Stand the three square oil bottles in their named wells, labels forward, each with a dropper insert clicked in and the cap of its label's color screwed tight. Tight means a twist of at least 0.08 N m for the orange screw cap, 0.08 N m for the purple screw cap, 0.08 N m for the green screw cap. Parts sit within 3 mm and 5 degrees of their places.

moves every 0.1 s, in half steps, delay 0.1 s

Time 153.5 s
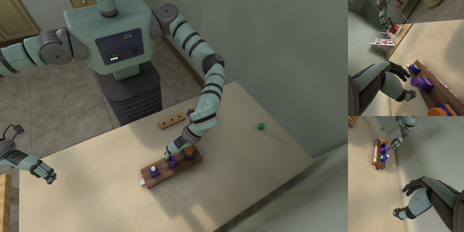C557 R405632278515592465594476476044t513510605i521567605m505568605e324597349 L508648305508598482582505558036t511485604i520436605m505436605e550614397

L590478550467452498500
L600486550476460502500
L607490550484464506500t501500500
L609494551488468506500
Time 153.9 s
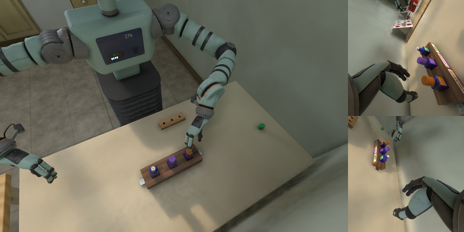C557 R405632279515592465594476476044t513510605i521567605m505568605e324597349 L529643316518592464557520580039t512486604i520435606m505435605e562616419

L610496552490472507500
L610496552491474509500
L610498552494474508500
L610500549496474509500
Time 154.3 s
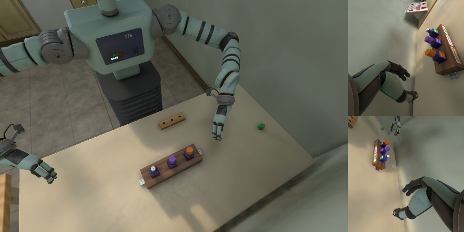C557 R405632279515592465594476476044t513510605i521567605m505568605e324597349 L553643327520590461537529588039t513486604i520435606m505435605e567613438

L610500549497474510500
L609502551497474510500
L607506550499472512500
L608508548501468513500
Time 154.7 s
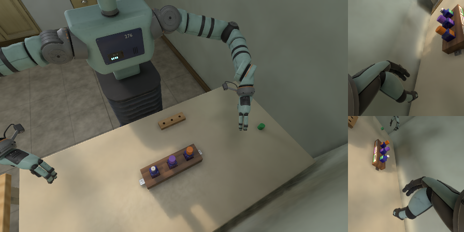C557 R405632279514592465594476476044t513510605i521567605m505568605e324597349 L577644338520591463516534593039t513486604i520435606m505435605e568609449

L608516548507464515500
L605524546512460518500
L594538541518452523500
L578554532527446527500
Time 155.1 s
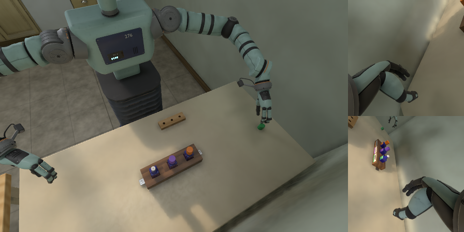C557 R405632279514592465594476476044t513510605i521567605m505568605e324597349 L601649349516595474485528595039t513486604i520435606m505435605e568608450

L562560523531448529500
L546562515529456525500
L524552508519472514500
L508538503509486504500
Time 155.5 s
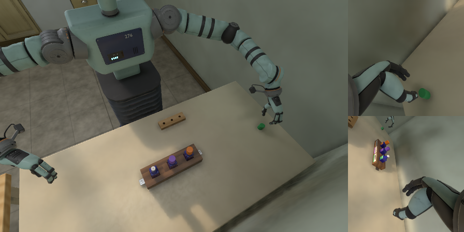C557 R405632279514592465594476476044t513510605i521567605m505568605e324597349 L613663354501600497449503586039t513486604i520435606m505435605e567611440

L499520502
hold
hold
hold
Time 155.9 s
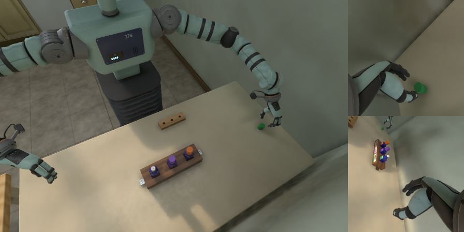C557 R405632279514592465594476476044t513510605i521567605m505568605e324597349 L613667354500600500446500584039t513486604i520435606m505435605e567613439

hold
hold
hold
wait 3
L497498500
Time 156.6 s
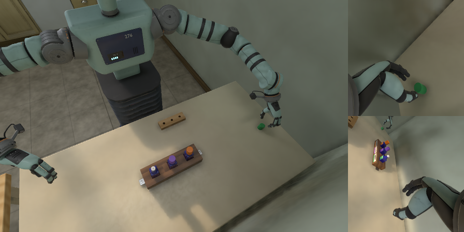C557 R405632279514592465594476476044t513510605i521567605m505568605e324597349 L613667354500600500446500584039t513486604i520435606m505435605e567613438

hold
hold
hold
L498522503
L498546503t500497500i500503500m500502500
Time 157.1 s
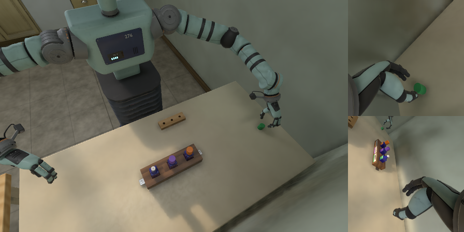C557 R405632279514592465594476476044t513510605i521567605m505568605e324597349 L613667354500600500446500584039t513486604i520435606m505435605e567614438

L499548502t500495500i500506500m500504500
L499540502m500504500
L499522502500500500500t500496500i500506500m500504500
Lt500496500i500506500m500504500
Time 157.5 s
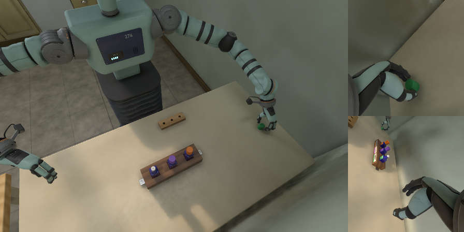C557 R405632279514592465594476476044t513510605i521567605m505568605e324597349 L613678354500600500446500584030t513482604i520440606m505439605e565618436

Li500506500m500504500
L498496503t500496500i500506500m500504500
Lt500496500i500506500m500504500
Lt500501500i500501499m500504500
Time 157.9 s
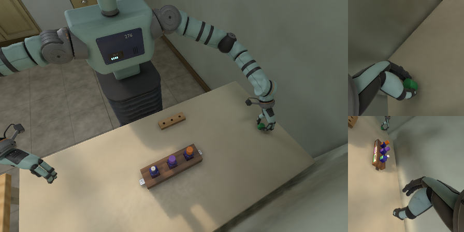C557 R405632279514592465594476476044t513510605i521567605m505568605e324597349 L613678354500600500446500584022t513479605i520446606m505443605e565618436

Lm500504500
Lt500496499i499505499m500501500
Lt501487497i499508499m500502499
Lt501483496i499509498m500504498
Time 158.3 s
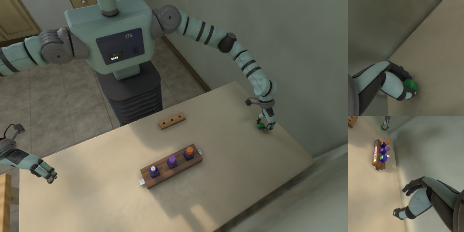C557 R405632279514592465594476476044t513510605i521567605m505568605e324597349 L613678354500600500446500584021t512480604i520448605m505446605e565618436

L497494500
L491478499497498500500t502485496i498509497m500506498
L479458492494496498500
L453442483489494495500t503485496
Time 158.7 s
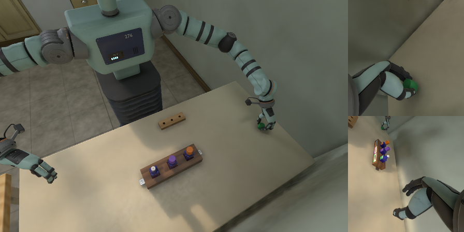C557 R405632279514592465594476476044t513510605i521567605m505568605e324597349 L612675353500600499445501584018t512478604i521448606m505446605e566616439

L427432475482490494500t503484496i498510497
L415424468477488494500t503482495i498511496m500507497
L410422465477488494500t503480494i498512496
L406426462477486494500m500508497
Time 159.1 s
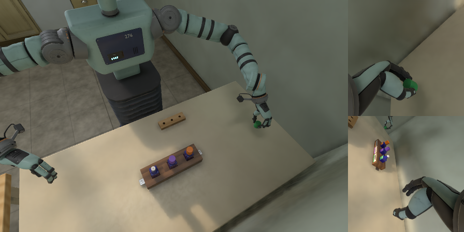C557 R405632279514592465594476476044t513510605i521567605m505568605e324597349 L593658345507598484439517577018t512478604i521448606m505446605e567612444

L403432460479486495500
L400442458482486497500e495514462
L396452457484486498500
L392462455484486501500
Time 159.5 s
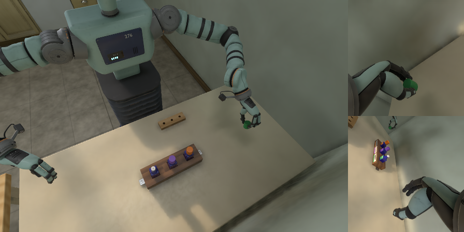C557 R405632279514592465594476476044t513510605i521567605m505568605e324597349 L575646337513595472433529568018t512478604i521449606m506446605e566615437

L391470453486484502500
L389480452489484502500
L388490454492486504500e450540402
L388496454493486507500e438536401
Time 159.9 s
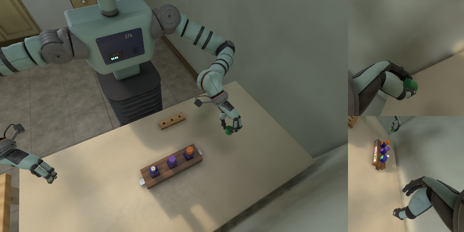C557 R405632279514592465594476476044t513510605i521567605m505568605e324597349 L550641325515592465425534557018t512478604i521449606m506446605e558625417

L389498452494484508500e426538400
L389500452499484509500e412534403
L389502452502486511500e402526410
L389502452503486512500e393516416
